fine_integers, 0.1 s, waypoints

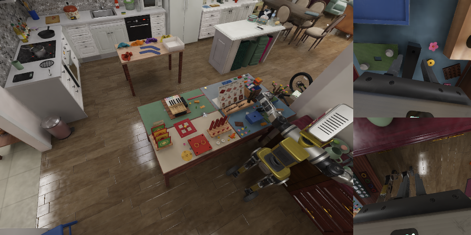R 350 -270 281, 0 0 -100, 0 -100 0, 15. L 411 554 69, 0 0 -100, 23 97 0, 49. Base. Camera -1074 -10 1407, 29 52 -80, 89 -45 3
34998,-27021,28117,31387,-29,-1,1546,41063,55384,6874,3596,31169,58,4893,0,0,0

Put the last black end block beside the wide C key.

35038,-26957,28164,31373,-27,-30,1546,41101,55324,6215,3605,31174,60,4893,0,-1,4
